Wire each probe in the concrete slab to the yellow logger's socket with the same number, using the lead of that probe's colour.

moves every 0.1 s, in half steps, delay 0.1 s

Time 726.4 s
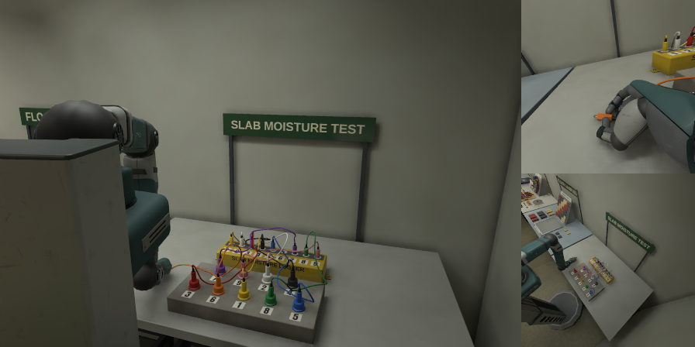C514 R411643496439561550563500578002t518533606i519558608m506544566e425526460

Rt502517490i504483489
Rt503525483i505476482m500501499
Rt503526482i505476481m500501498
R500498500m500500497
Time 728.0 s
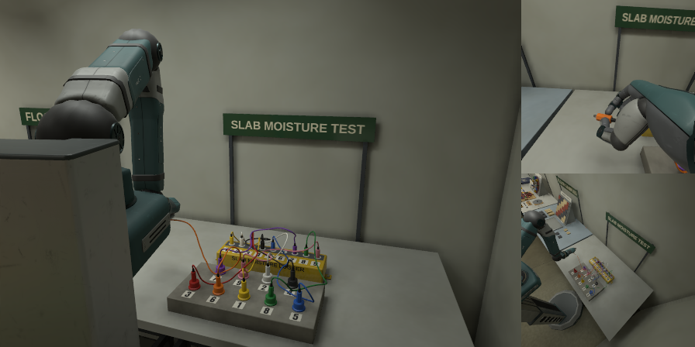C514 R424593498456576547556483581003t518533608i519556609m506545563e434472451

R559390508496490463500
R564396509495490461500
R571402510494490459500
R583416514491492460500
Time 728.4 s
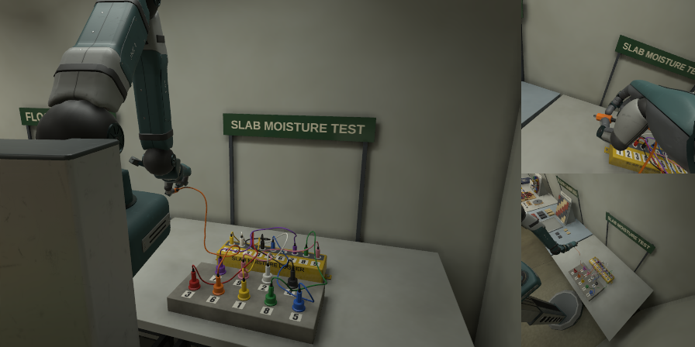C514 R438570499476587543544471585003t518533608i519556609m506545563e439448431

R597436515489492459500
R609458517488494457500
R616478517488494460500
R620494518487496462500
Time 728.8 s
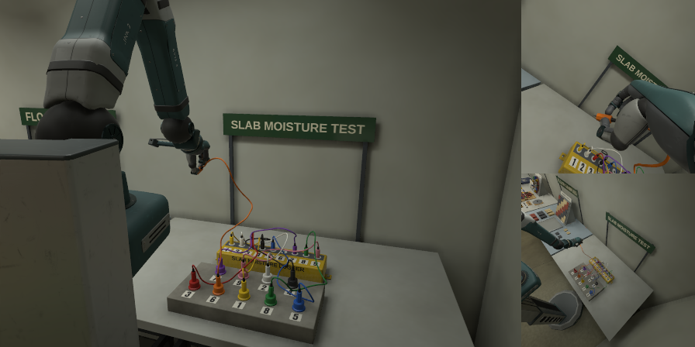C514 R458556502501594535528466590003t518533608i519556609m506545563e444439417

R622508517486494463500
R622522517483494464500
R619534517484494465500
R614546516483492466500
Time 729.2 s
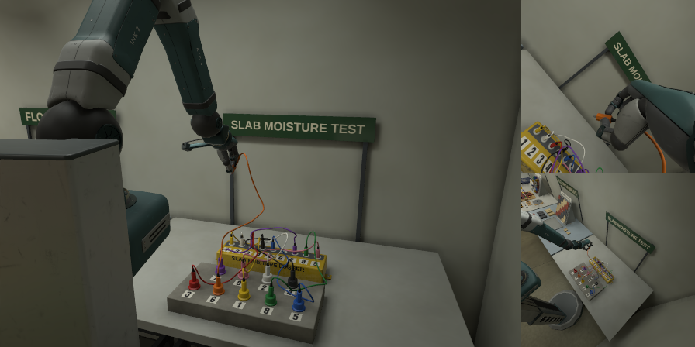C514 R487558507529593524514471595003t518533608i519556609m506545563e455444422

R610558515482492468500
R603572515482490471500
R594584513484490472500
R577598509484488475500
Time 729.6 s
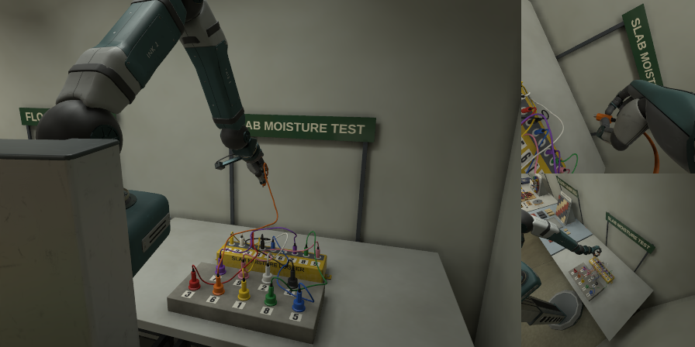C514 R511571510548587515502482598003t518533608i519556609m506545563e467457433

R555614508487488477500
R533624506489488481500
R516628502491492488500
R504622501497496495500
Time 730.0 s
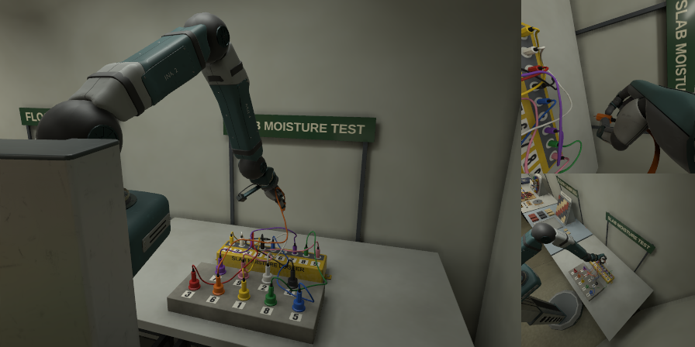C514 R522592512558580512492491599003t518533608i519556609m506545563e474473440

R498610499500498497500
R496592499
R496572499
R496546502
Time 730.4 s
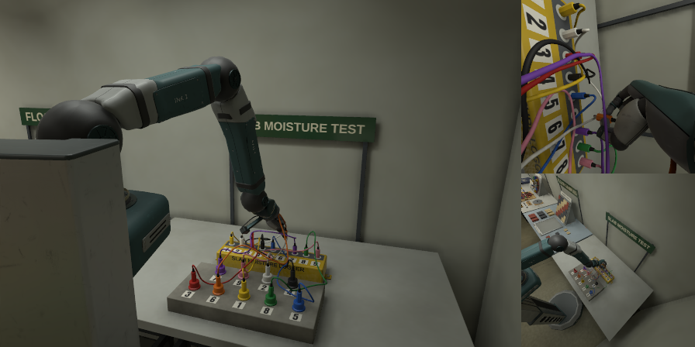C514 R523615511560579511490494599003t518533608i519556609m506545563e478492447

R497522500
hold
hold
hold
